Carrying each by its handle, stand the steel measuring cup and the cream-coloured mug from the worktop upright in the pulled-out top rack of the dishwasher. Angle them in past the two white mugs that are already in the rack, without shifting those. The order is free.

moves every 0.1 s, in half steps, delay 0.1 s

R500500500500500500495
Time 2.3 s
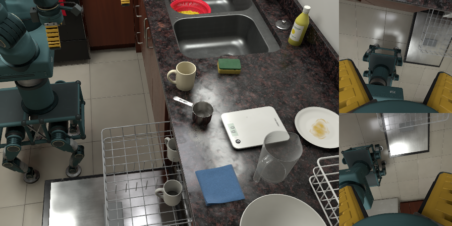C549 R407676488500600500517500401087e329620519 L453696584500600500517500401087e379634622

R510504503
R526512507499500498490
R552522514500500497500
R572532519502502496486
R587538525501502494500
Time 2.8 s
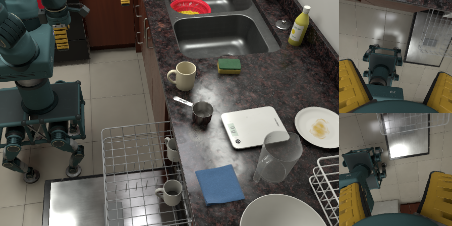C549 R414679490501600500516500401075e333620517 L453696584500600500517500401087e379634622

R596542528501502494494
R601544530501502494500
R603546530501502494494
R602546529499502493500
R602544529501502492494
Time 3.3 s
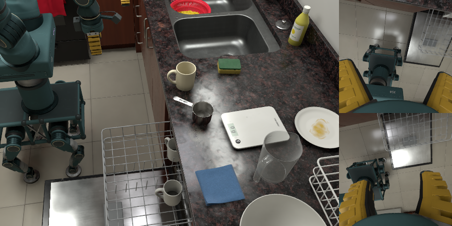C549 R440690497505600501515500401064e353623508 L453696584500600500517500401087e379634622

R602544529501502492500
R602544529501502492494
R602544529
R602544529501502494494
R603546530499502493500
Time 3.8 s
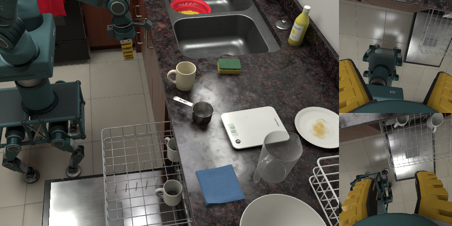C549 R466701504510599501513500401051e376632504 L453696584500600500517500401087e379634622

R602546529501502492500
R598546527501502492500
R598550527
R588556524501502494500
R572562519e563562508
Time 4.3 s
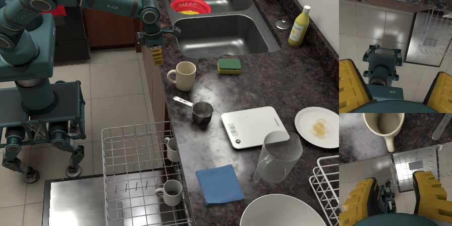C549 R491714512515599502511500401050e399646506 L453696584500600500517500401087e379634622

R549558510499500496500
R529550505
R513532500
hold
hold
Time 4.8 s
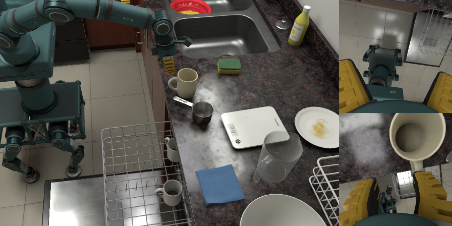C549 R501726514517599502511500401050e410658507 L453696584500600500517500401087e379633622

hold
R500500497
R503494488
R505488471
R507490451500498500500
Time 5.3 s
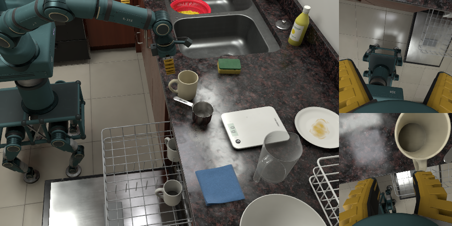C549 R501725512517599502511500401050e410658507 L453696584500600500517500401087e379634622

R508498443500496500500
R507506451
R507510464
R503508482
hold
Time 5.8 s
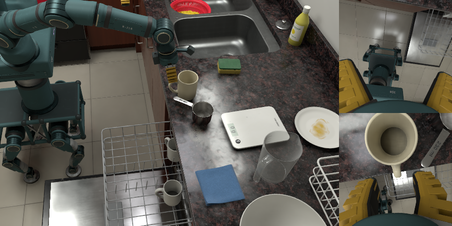C549 R503725501517599502513500401050e411661503 L453696584500600500517500401087e379633622

hold
hold
R503514500500500500482
R506530501
R507542502
R507542502
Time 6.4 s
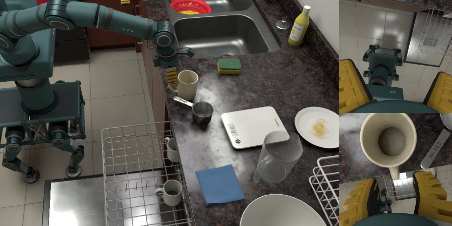C549 R503728501517599502513500401050e412663503 L453696584500600500517500401087e379633622

R506536501
R506528501
R503514500
hold
R500500500
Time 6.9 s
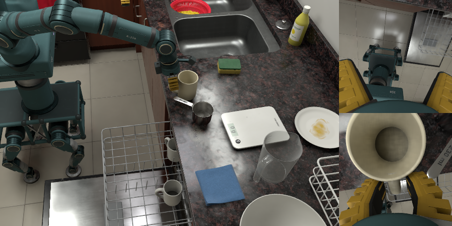C549 R504737501517599502513500401033e415667503 L453696584500600500517500401087e379633622

R500500500500498500467
hold
hold
hold
hold
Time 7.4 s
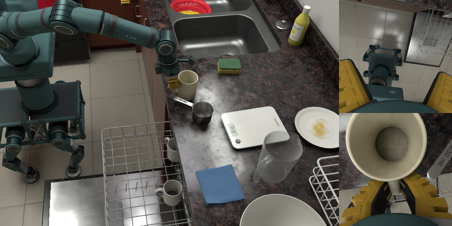C549 R504736501517599502514500401013e414667503 L453696584500600500517500401087e379633622

hold
R501500502
R501492502
R501482502
R502464499
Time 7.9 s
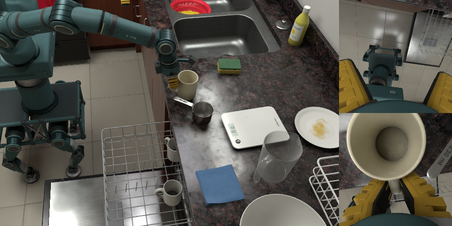C549 R504736501516599502514500401011e414667503 L453696584500600500517500401087e379634622

R500450500
R500450500500502497500
R500460500
R500478500
hold
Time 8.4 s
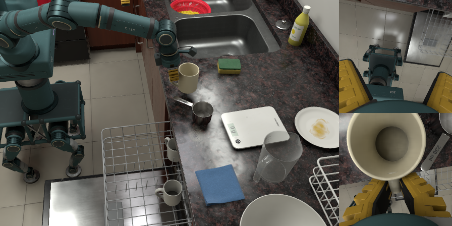C549 R504726501517599502513500401011e413664504 L453696584500600500517500401087e379633622

hold
hold
R499482498
R493464498
R479444496500502497500
R459440494
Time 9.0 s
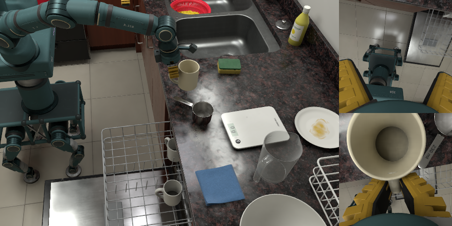C549 R504721501517599502513500401011e412662505 L453696584500600500517500401087e379634622

R430452487499504498500
R405476481500504500500
R394504477
R399522479502504499500e419448475
R407548482501504502500
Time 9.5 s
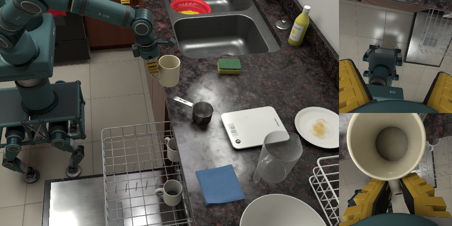C549 R483715497518598501510500401011e395645500 L453696584500600500517500401087e379634622

R417566482501504502500
R435584486500504500500
R453594489500506500500
R471602492
R482608494500504500500
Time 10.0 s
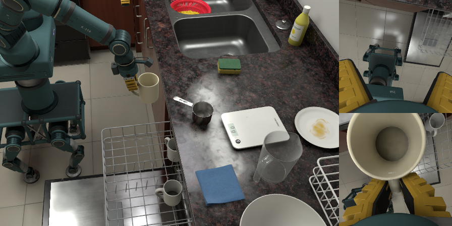C549 R465735493517599501506500400011e385641496 L453696584500600500517500401087e379634622

R493608495
R500608497500504497500
R506608498
R507608499499502498500
R509608498499502498500
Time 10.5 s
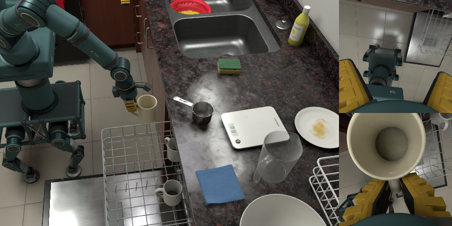C549 R465764492517598501503500400011e397652493 L453696584500600500517500401087e379634622

R510608500499504498500
R509606498
R507608499500502500500
R506604498
R504604499500502497500
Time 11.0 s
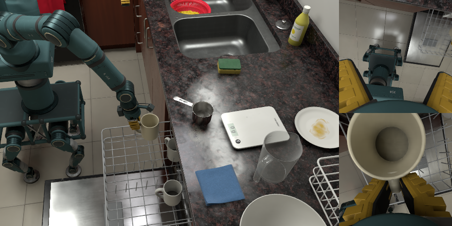C549 R467792492517599500501500400011e411671493 L453696584500600500517500401087e379634622

R503602500500502497500
R500598500
R500594500
R502582499
R502566499
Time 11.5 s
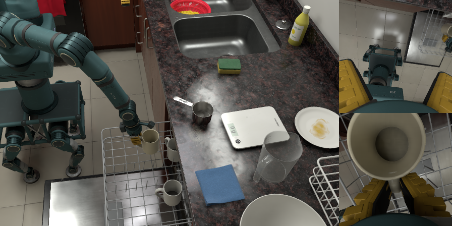C549 R467819492517599500500500400011e419694494 L453696584500600500517500401087e379634622

R499554498
R500544500
R500536500
R500526500
R500522500
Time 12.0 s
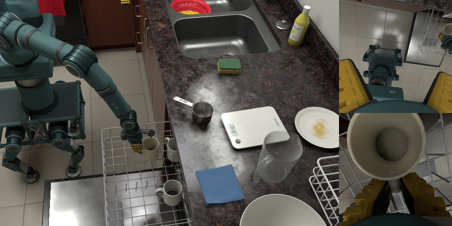C549 R467832491517599500500500400011e421707494 L453696584500600500517500401087e379634622

R500510500
hold
hold
R500500500500500500500
hold
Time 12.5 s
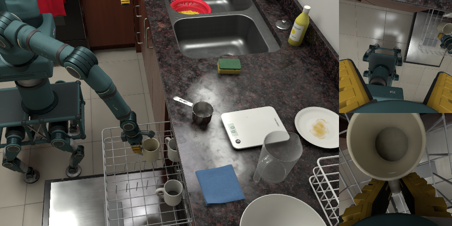C549 R468833492518598500500500400011e421709495 L453696584500600500517500401087e379634622

hold
hold
R500498500
hold
hold
hold
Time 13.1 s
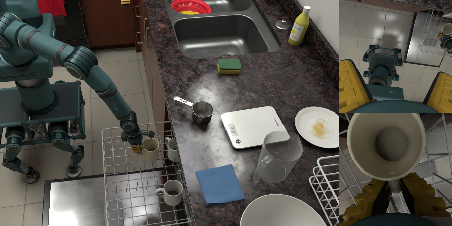C549 R468833492518598500500500400011e421709495 L453696584500600500517500401087e379634622

R500500500500500500520
hold
hold
hold
hold
hold
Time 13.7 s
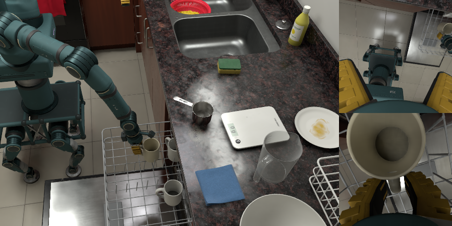C549 R468833492518598500500500400028e421709495 L453696584500600500517500401087e379634622

R500496500
R494480499
R489458499498500501500
R486430498
R487408500500502500506
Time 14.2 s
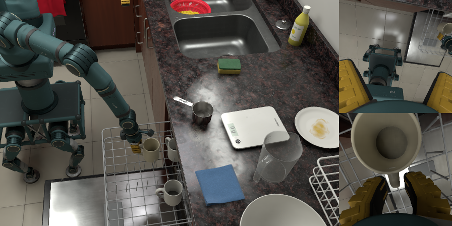C549 R466829491518598500500500400028e421705495 L453696584500600500517500401087e379634622

R488392497502504499500
R491388495500506497518
R494386492500508497500
R497384490499510496509
R498382488501512494500
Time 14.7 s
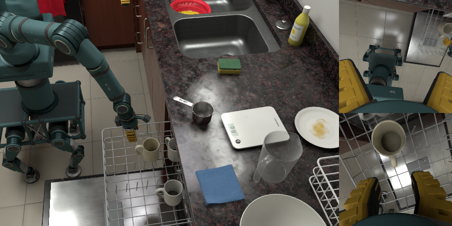C549 R463802490520598499495500400047e416679495 L453696584500600500517500401087e379634622

R498386488501512494500
R499386486501512494500
R502384486499512496500
R503386488499512496500
R506384488499514493500
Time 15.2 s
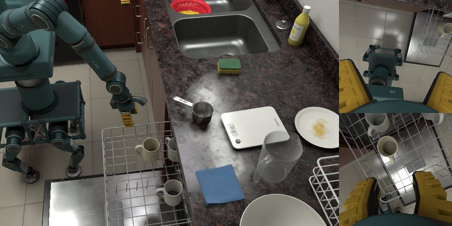C549 R463772487525597496485500401049e402656496 L453696584500600500517500401087e379634622

R510386487499514493500
R520388487498514494500
R535392490497516493500
R548396490498518491500e477476513
R566408493498516491500
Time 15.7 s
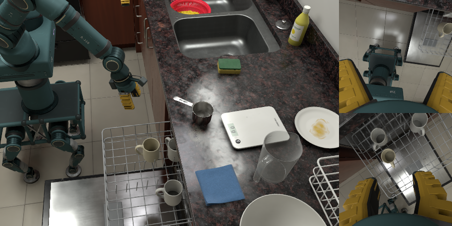C549 R467742484530595491472500404049e389641500 L453696584500600500517500401087e379634622

R582422494497516493500
R600444500497516493500
R609464502497516493500
R615484503497516493500
R612502503497514493500
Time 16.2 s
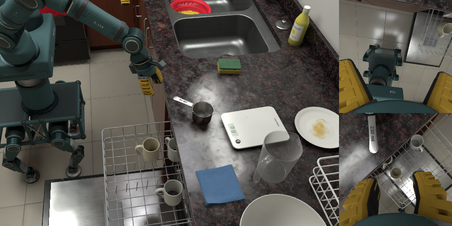C549 R489724483534593484458500409049e396644504 L453696584500600500517500401087e379634622

R598528498496510495500
R582546494496506495500
R552550489
R528540490
R511520494
